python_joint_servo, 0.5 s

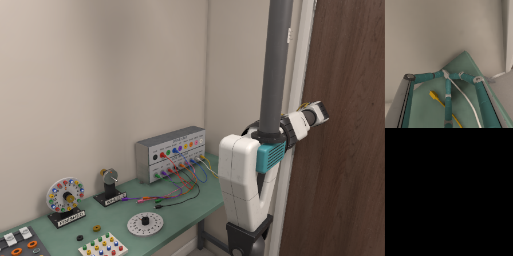R joints 62 97 -95 110 -155 63 111, 350 -718 13, 29 -69 -67, -26 62 -74, 13, tips 0 -22 199, 7 3 200, -8 3 200. Torso joints 400. Base. Camera -272 614 716, 61 -74 -29, -77 -64 2
arm.servo_j([1.083, 1.695, -1.659, 1.912, -2.699, 1.108, 1.945])
arm.gripper.move(0.013)
arm.move_thumb(0.000, -0.022, 0.199)
arm.move_index(0.007, 0.003, 0.200)
arm.move_middle(-0.008, 0.003, 0.200)
torso.move(0.400)
base.move(0.000, 0.000, 0.000)

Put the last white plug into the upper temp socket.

arm.servo_j([1.188, 1.859, -1.577, 2.029, -2.585, 1.061, 1.660])
arm.gripper.move(0.021)
arm.move_index(-0.015, -0.002, 0.190)
arm.move_middle(0.016, 0.000, 0.189)
torso.move(0.401)
